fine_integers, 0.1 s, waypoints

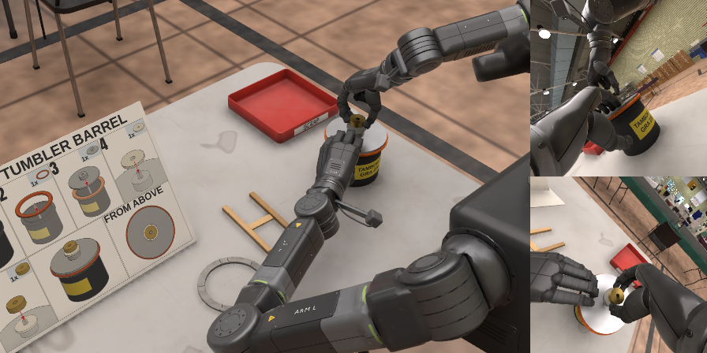R 542 -138 144, -1 1 -100, 98 21 0, 28, tips 14 27 124, 23 69 125, 6 69 125, -9 40 63, -21 39 56. L 501 -83 85, 40 -69 -60, -29 53 -80, 60, tips 15 -9 125, 21 -84 126, 4 -85 125, -12 -85 122, -27 -87 109. Base. Camera -256 828 1062, 56 -50 -66, -66 -75 1
54221,-13813,14351,-19721,-24328,-41,2763,1422,2659,12404,2346,6937,12485,649,6907,12518,-945,4000,6263,-2064,3948,5630,50103,-8253,8485,-6582,25307,-12520,6036,1505,-914,12461,2075,-8422,12550,367,-8479,12524,-1247,-8516,12164,-2721,-8716,10925,0,0,0

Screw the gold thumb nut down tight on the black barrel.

54355,-13792,14364,-23124,-21121,80,1292,1591,3674,12153,2329,6345,12389,626,6376,12316,-950,4008,6084,-2023,4025,5477,50166,-8292,6427,-6928,25777,-12032,4533,1510,-923,12462,2058,-7463,12501,507,-5691,11816,-1242,-8467,12127,-2715,-8743,10943,-27,6,-1
